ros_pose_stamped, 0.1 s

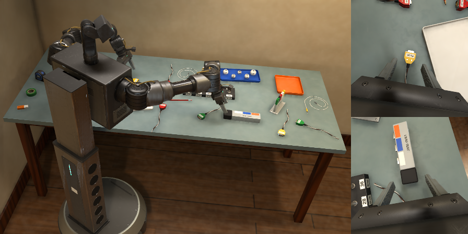R 654 -429 80, 24 -41 -88, -87 -50 -1, 80. L 579 233 81, 12 -43 -90, -96 -27 0, 64. Base. Camera -967 -1160 1524, 62 41 -66, 59 -81 4
right_pose: {position: {x: 0.6542, y: -0.4286, z: 0.0804}, orientation: {x: 0.839, y: -0.486, z: 0.213, w: 0.120}}
right_gripper: {position: 0.0800}
left_pose: {position: {x: 0.5792, y: 0.2328, z: 0.0809}, orientation: {x: 0.775, y: -0.590, z: 0.182, w: 0.137}}
left_gripper: {position: 0.0637}
base: {forward: 0.0000, left: 0.0000, turn_left: 0.000}

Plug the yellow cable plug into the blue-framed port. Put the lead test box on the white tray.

right_pose: {position: {x: 0.6583, y: -0.4329, z: 0.0672}, orientation: {x: 0.837, y: -0.489, z: 0.212, w: 0.121}}
left_pose: {position: {x: 0.5795, y: 0.2265, z: 0.0677}, orientation: {x: 0.775, y: -0.590, z: 0.182, w: 0.137}}
